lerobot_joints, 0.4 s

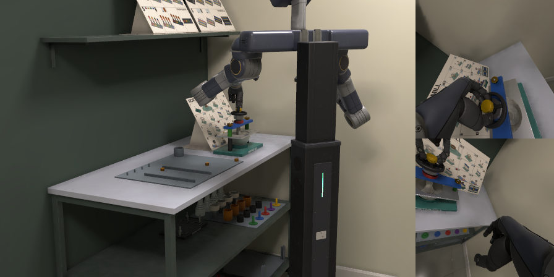R joints 71 35 -63 117 32 -91 11, 454 -287 212, 0 1 -100, 100 0 0, 28, tips 15 17 125, 15 76 126, 6 44 74, -10 40 66, -22 39 60. L joints 14 65 -65 74 43 -70 23, 603 -2 219, 0 1 -100, -89 46 0, 27, tips 14 -24 124, 24 -66 125, 5 -65 125, -10 -43 56, -22 -42 51. Torso joints 707. Base. Camera -1967 1197 644, 91 -36 -20, -37 -93 -1
{"right_j1.pos": 70.8, "right_j2.pos": 34.8, "right_j3.pos": -63.0, "right_j4.pos": 117.1, "right_j5.pos": 31.5, "right_j6.pos": -90.6, "right_j7.pos": 11.4, "right_grip.pos": 29, "right_thumb_x.pos": 15.3, "right_thumb_y.pos": 17.2, "right_thumb_z.pos": 124.6, "right_index_x.pos": 15.1, "right_index_y.pos": 76.4, "right_index_z.pos": 125.7, "right_middle_x.pos": 6.4, "right_middle_y.pos": 43.7, "right_middle_z.pos": 74.0, "right_ring_x.pos": -10.0, "right_ring_y.pos": 40.3, "right_ring_z.pos": 65.7, "right_little_x.pos": -21.6, "right_little_y.pos": 39.2, "right_little_z.pos": 59.9, "left_j1.pos": 14.5, "left_j2.pos": 64.9, "left_j3.pos": -65.4, "left_j4.pos": 74.4, "left_j5.pos": 43.5, "left_j6.pos": -70.3, "left_j7.pos": 23.3, "left_grip.pos": 28, "left_thumb_x.pos": 14.1, "left_thumb_y.pos": -23.9, "left_thumb_z.pos": 124.4, "left_index_x.pos": 23.8, "left_index_y.pos": -65.9, "left_index_z.pos": 125.4, "left_middle_x.pos": 5.3, "left_middle_y.pos": -65.0, "left_middle_z.pos": 125.2, "left_ring_x.pos": -10.0, "left_ring_y.pos": -42.7, "left_ring_z.pos": 55.6, "left_little_x.pos": -21.9, "left_little_y.pos": -41.7, "left_little_z.pos": 50.8, "t1.pos": 707.0, "forward.pos": 0.0, "left.pos": 0.0, "turn_left.pos": 0.0}

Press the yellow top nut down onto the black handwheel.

{"right_j1.pos": 70.9, "right_j2.pos": 34.8, "right_j3.pos": -63.0, "right_j4.pos": 117.1, "right_j5.pos": 31.5, "right_j6.pos": -90.6, "right_j7.pos": 11.4, "right_grip.pos": 29, "right_thumb_x.pos": 15.3, "right_thumb_y.pos": 17.3, "right_thumb_z.pos": 124.6, "right_index_x.pos": 15.1, "right_index_y.pos": 76.4, "right_index_z.pos": 125.7, "right_middle_x.pos": 6.4, "right_middle_y.pos": 43.9, "right_middle_z.pos": 73.7, "right_ring_x.pos": -10.0, "right_ring_y.pos": 40.4, "right_ring_z.pos": 65.5, "right_little_x.pos": -21.1, "right_little_y.pos": 39.3, "right_little_z.pos": 59.2, "left_j1.pos": 14.5, "left_j2.pos": 65.2, "left_j3.pos": -65.2, "left_j4.pos": 74.9, "left_j5.pos": 43.7, "left_j6.pos": -71.0, "left_j7.pos": 23.4, "left_grip.pos": 46, "left_thumb_x.pos": 15.0, "left_thumb_y.pos": -15.3, "left_thumb_z.pos": 124.3, "left_index_x.pos": 23.7, "left_index_y.pos": -76.2, "left_index_z.pos": 125.4, "left_middle_x.pos": 6.0, "left_middle_y.pos": -76.3, "left_middle_z.pos": 125.1, "left_ring_x.pos": -10.0, "left_ring_y.pos": -40.7, "left_ring_z.pos": 61.6, "left_little_x.pos": -20.9, "left_little_y.pos": -38.7, "left_little_z.pos": 53.8, "t1.pos": 706.9, "forward.pos": 0.1, "left.pos": 0.2, "turn_left.pos": 0.0}
